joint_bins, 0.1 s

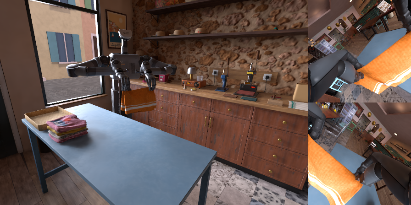R joints 36 73 -45 141 27 -74 74, 526 -152 302, 24 1 -97, 97 7 24, 0, tips 16 41 123, 24 48 124, 6 51 125, -13 48 121. L joints 57 56 -66 133 24 -86 84, 528 49 287, 21 0 -98, -98 7 -21, 0, tips 15 -39 124, 24 -53 124, 6 -54 125, -13 -47 121. Torso joints 728. Base. Camera 1643 -527 562, -84 46 -30, 48 88 2

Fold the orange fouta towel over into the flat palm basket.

128 128 128 128 128 128 128 0 128 128 128 128 128 128 128 128 128 128 128 128 128 128 128 128 128 128 128 0 128 128 128 128 128 128 128 128 128 128 128 128 128 128 128 116
